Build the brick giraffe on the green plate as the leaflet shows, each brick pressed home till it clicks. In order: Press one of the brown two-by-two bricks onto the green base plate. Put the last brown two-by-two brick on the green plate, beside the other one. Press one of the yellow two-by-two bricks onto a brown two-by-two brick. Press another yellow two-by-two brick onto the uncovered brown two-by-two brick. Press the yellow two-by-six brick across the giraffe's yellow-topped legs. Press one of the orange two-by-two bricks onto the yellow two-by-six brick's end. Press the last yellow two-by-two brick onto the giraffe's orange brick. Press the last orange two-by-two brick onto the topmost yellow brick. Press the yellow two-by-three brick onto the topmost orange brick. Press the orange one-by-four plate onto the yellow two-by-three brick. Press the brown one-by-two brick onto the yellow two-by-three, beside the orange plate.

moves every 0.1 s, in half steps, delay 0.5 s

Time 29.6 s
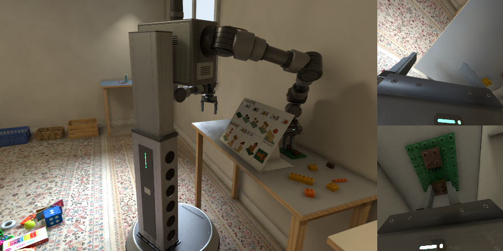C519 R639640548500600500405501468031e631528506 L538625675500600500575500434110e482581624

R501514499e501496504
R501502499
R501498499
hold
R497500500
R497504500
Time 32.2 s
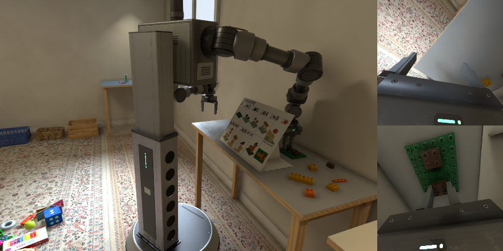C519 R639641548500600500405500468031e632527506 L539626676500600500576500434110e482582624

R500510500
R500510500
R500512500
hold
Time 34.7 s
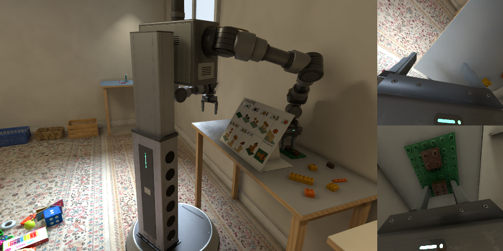C519 R639641548500600500405500469053e631528506 L539626676500600500575500434110e482581624

R507462462500506500500
R513466431500514500500e507462434
R518478408500518500500
R520490398500520500500
R520496393500520500500
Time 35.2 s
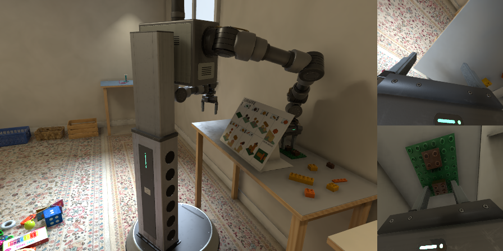C519 R640638547500600500405500469053e632526504 L539626676500600500575500434110e482581624

R521498394500520500500
R521498394500520500500
R523500398500520500500
R518504411499518501500
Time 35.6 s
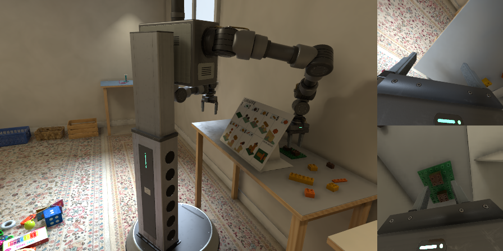C519 R643632529500600500402500480053e632520487 L539626676500600500575500434110e482582624

R514508429500514500500
R508514458500508500500
R504518476
R503514494500502500500
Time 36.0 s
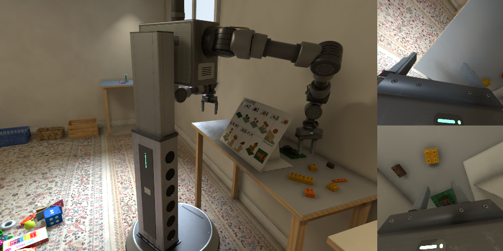C519 R648631504500600500400500497053e628517470 L539626676500600500575500434110e482582624

hold
hold
hold
R499514499
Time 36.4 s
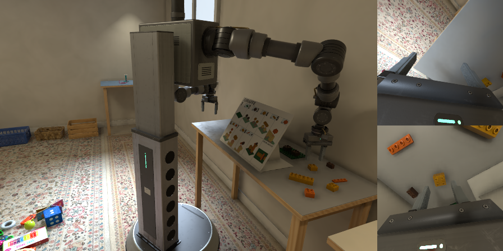C519 R649634496500600500400500502053e625517465 L539625675500600500575500434110e482582624

R497526497
R499534499
R499536499
R500528500e504508516
R500518500
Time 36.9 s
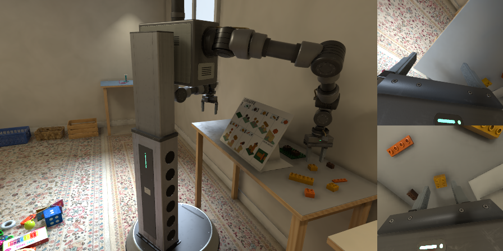C519 R649635496500600500400500503053e626518465 L539626676500600500575500434110e482582624

R500510500
R497506500
hold
R500500500500500500460
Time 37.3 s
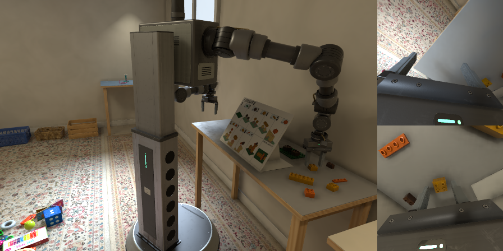C519 R649641496500600500400500503053e626521469 L539626676500600500575500434110e482581624

R500500500500500500460
R500502500500500500460
R500502500500500500460
R500502500500500500490
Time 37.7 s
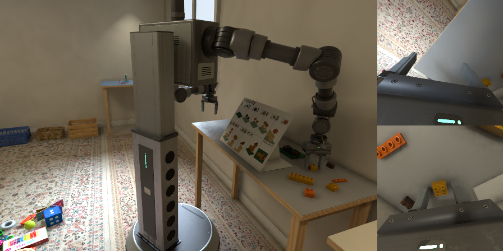C519 R649643496500600500400500503053e627522470 L539626676500600500575500434110e482581624

R500502500500500500490
R500502500500500500490
hold
hold
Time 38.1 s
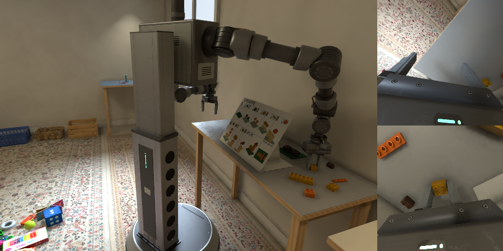C519 R649643496500600500400500503031e627522470 L539626676500600500575500434110e482581624

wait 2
R500486503
R499470510500498500500
R494462534500490500500
R492460559500482500500
R489468582500478500500
R486480596500476500500
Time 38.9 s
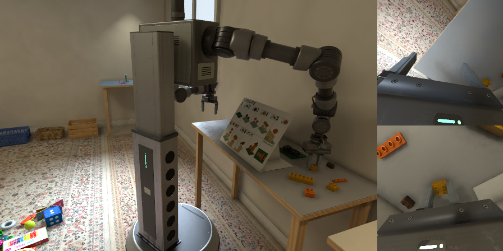C519 R649640496500600500400500503031e626521469 L539626676500600500575500434110e482581624

R486488602500474500500
R487492598500474500500e520498574
R489498582500478500500
R490504564500482500500
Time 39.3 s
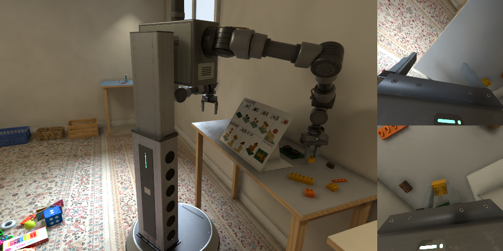C519 R648633507500600501400500492031e628518471 L539626675500600500575500434110e482581624

R493512538500488500500
R497518517
R500514506
hold
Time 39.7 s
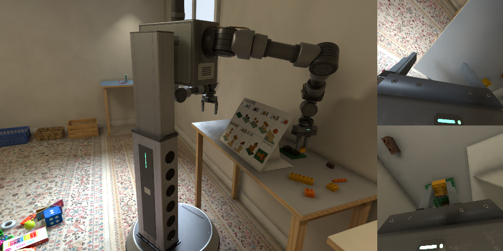C519 R645631529500600500404500472031e632518486 L539626676500600500575500434110e482582624

hold
R499502499
hold
hold
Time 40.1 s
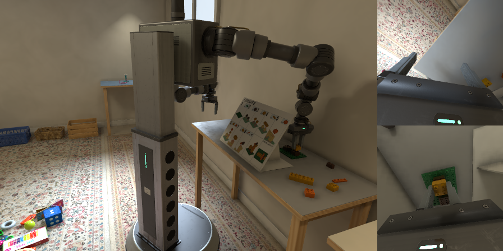C519 R644634533500600500405500469031e632520491 L539626676500600500575500434110e482582624

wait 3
R501506501
R501510501
R501510501
R500506500
R500506500
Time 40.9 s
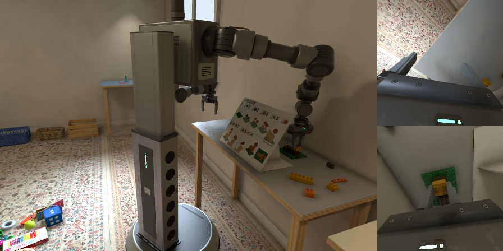C519 R644634532500600500405500469031e632520491 L539626676500600500575500434110e482582624

R500508500
R499512501
R500516500
R500522500
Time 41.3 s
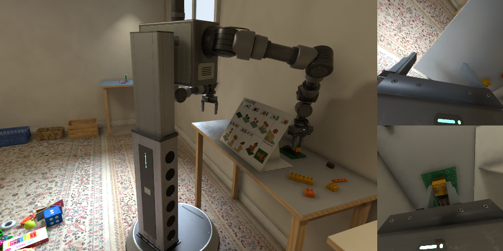C519 R644635533500600500405500469031e632521492 L539626676500600500575500434110e482582624

R500526500
hold
hold
hold
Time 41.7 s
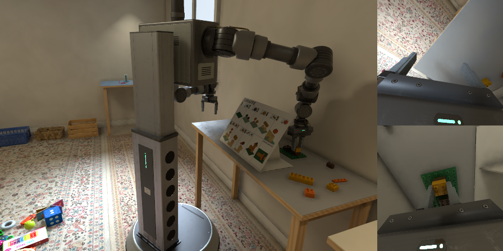C519 R644636533500600500405500469031e632522492 L539625675500600500575500434110e482581624

R500514500
R500504500
hold
R499502499500500500522
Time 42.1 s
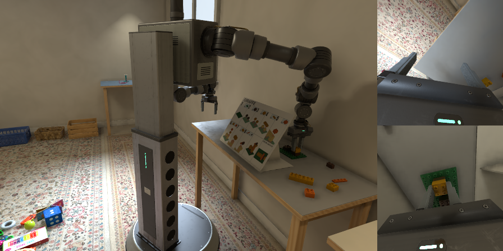C519 R644636533500600500405500469031e632523492 L539625675500600500575500434110e482581624

hold
hold
hold
hold
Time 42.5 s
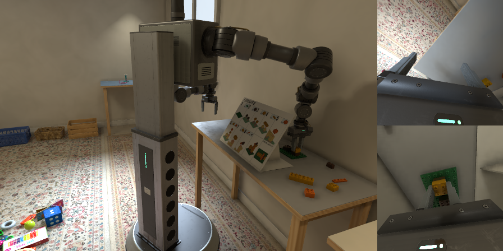C519 R645636533500600500405500469031e632522492 L539626676500600500575500434110e482582624

hold
R500484497
R501466490
R503462463500498500500
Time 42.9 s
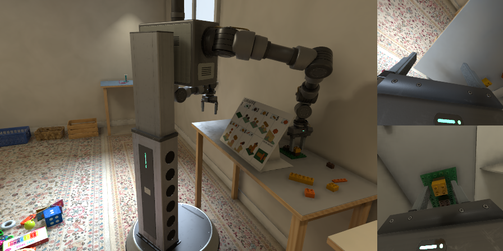C519 R644636533500600500405500469053e632522492 L539626676500600500576500434110e482582624

R503470432500496500500
R506486407500494500500
R508498393500494500500
R507506388499494501500
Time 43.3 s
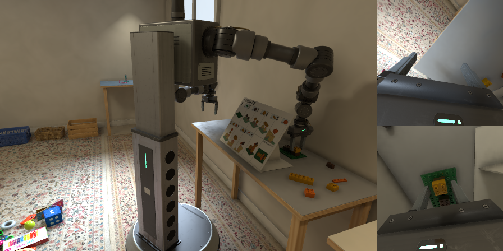C519 R644633532500600500405500469053e632520490 L539626676500600500575500434110e482582624

R507506385500494500500
R507508388500494500500
R507508385500494500500
R508508387500494500500
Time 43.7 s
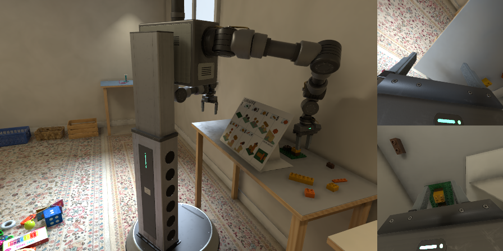C519 R645628514500600500406501465053e629516473 L539626675500600500575500434110e482582624

R507508385500494500500
R507508388500494500500
R507508394500494500500
R507510405500494500500
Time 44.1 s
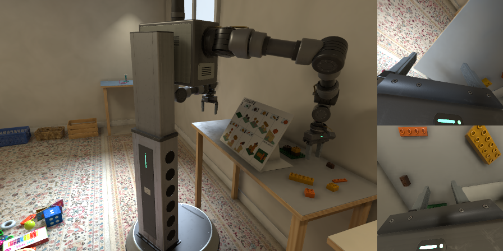C519 R647630490500600500408500461053e623513458 L539626676500600500575500434110e482582624

R506514424
R504516451500498500500
R503518475499498499500
R500514492
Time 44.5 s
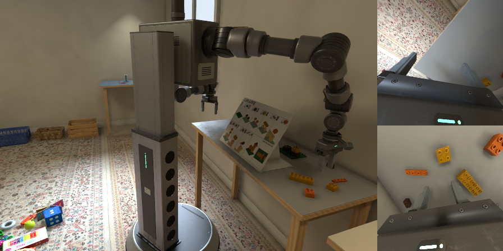C519 R648631466500600500410500457053e617511448 L539626676500600500575500434110e482582624

hold
hold
R500514500
R501526499
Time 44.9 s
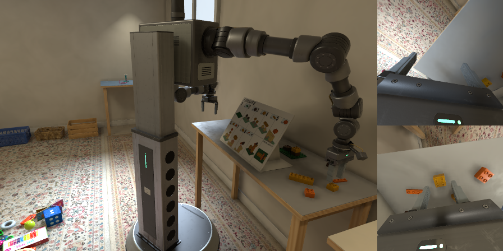C519 R649634454500600500411500455053e616512447 L539626675500600500575500434110e482582624

R501534499
R503534500
R500530500
R499520499
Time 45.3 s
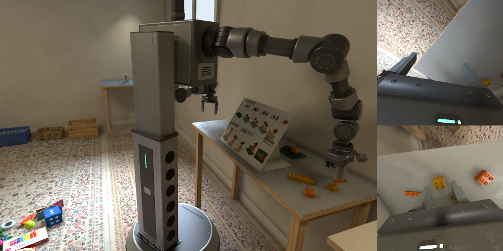C519 R649635454500600500411500454053e616513448 L539626676500600500575500434110e482582624

R500510500
R500504500
hold
R499502501500500500460
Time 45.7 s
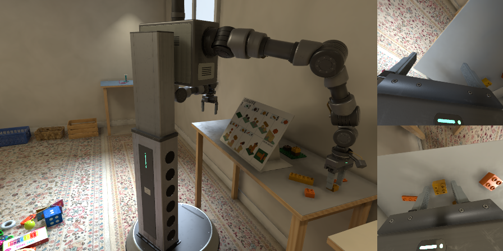C519 R649642453500600500411500455053e619517452 L539626676500600500575500434110e482582624

R500502500500500500460
R500502500500500500460
R500502500500500500460
R500502500500500500469
hold
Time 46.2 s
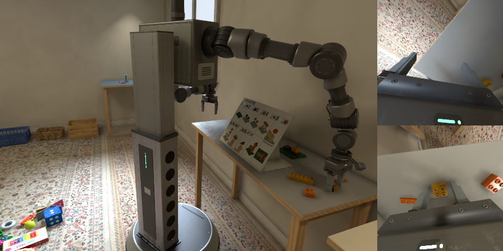C519 R649643453500600500411500454053e619518453 L539626676500600500575500434110e482582624

hold
hold
R499484504
R497468511
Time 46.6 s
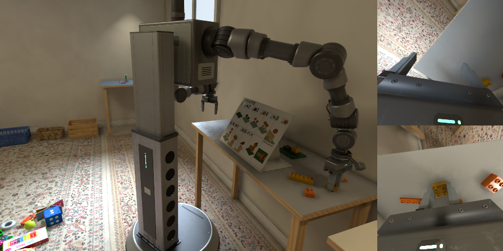C519 R649643453500600500411500455031e619518453 L539626676500600500575500434110e482582624

R494456537500502500500
R493454566500504500500
R490462592501504501500
R489472602501504501500
R487480606500506500500
R487480606500506500500
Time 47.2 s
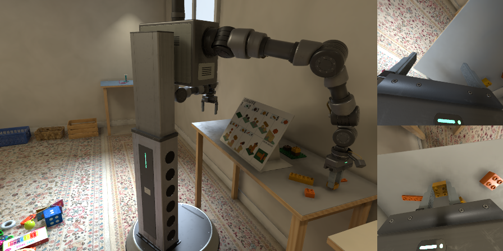C519 R649638455500600500411500455031e617514449 L539626676500600500575500434110e482582624

R487480606500504500500
R489480605500504500500
R487480606500506500500
R487480606
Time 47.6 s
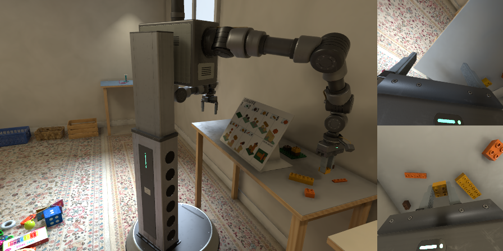C519 R647630474500600500409500458031e618512451 L539626676500600500575500434110e482582624

R487484606499504501500
R487488606499506501500
R486498607
R486510607501504501500
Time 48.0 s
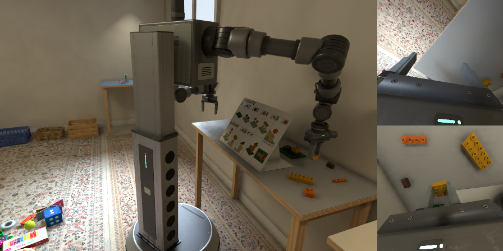C519 R644625500501600500408501462031e624514460 L539626676500600500575500434110e482582624

R487526603500504500500
R489536596501504499500
R490540581501504499500
R493540561500504500500
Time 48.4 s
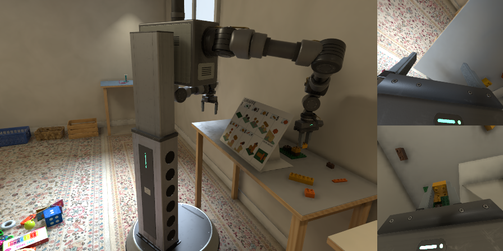C519 R642622523500600500406500465031e630517475 L539626676500600500575500434110e482582624

R496534535
R499526516
R499516504
hold
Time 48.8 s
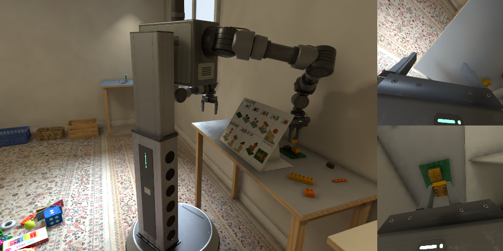C519 R640628543500600500405500468031e632523494 L539626676500600500575500434110e482582624

hold
hold
hold
hold
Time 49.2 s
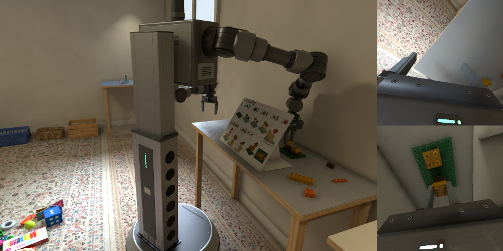C519 R639633548500600500405500469031e631527500 L539626676500600500575500434110e482582624

hold
R501504496
R503506494
R503508494
R501508499
R500508500
hold
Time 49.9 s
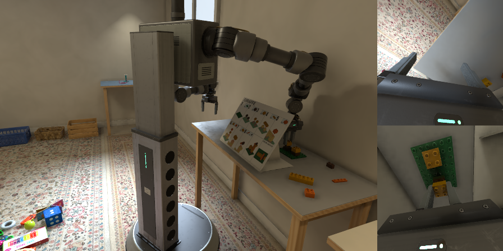C519 R639634548500600500405500469031e631528500 L539626676500600500575500434110e482582624

R500508500
R500510500
R500514500
R500520500
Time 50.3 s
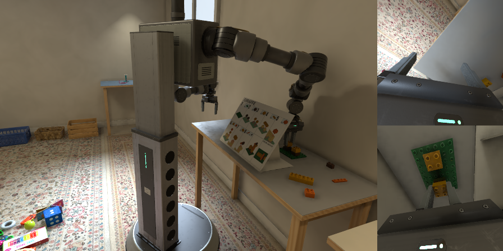C519 R640635547500600500405500469031e631528500 L539626676500600500575500434110e482582624

R499524499
R499524499
hold
hold
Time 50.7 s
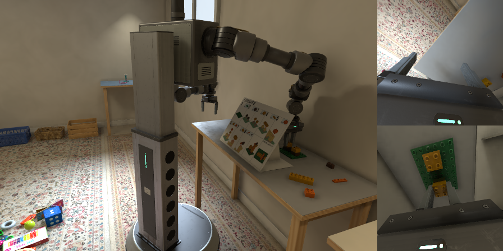C519 R640636547500600500405500469031e631529500 L539625676500600500575500434110e482582624

hold
R499514499
R499506499
R499502499
